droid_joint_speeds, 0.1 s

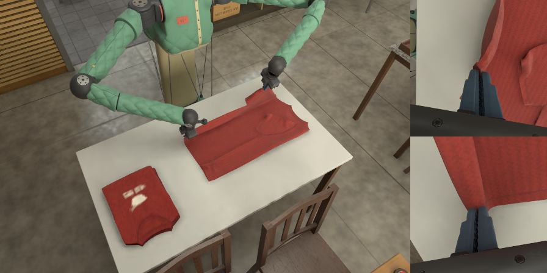R joints 84 54 -107 112 -90 79 -34, 636 -264 77, -25 0 -97, 97 2 -25, 2. L joints 90 55 -102 119 97 -85 -26, 612 239 182, -25 -1 -97, 97 3 -25, 3. Torso joints 726. Base. Camera 1572 -616 1430, -53 26 -81, 46 89 -1

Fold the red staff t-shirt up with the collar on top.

[0.04, -0.11, 0.01, -0.25, 0.26, 0.12, -0.18, 1.00, 0.02, -0.21, 0.01, -0.55, 0.31, -0.09, -0.38, 1.00, -0.010, 0.000, 0.000, 0.00]
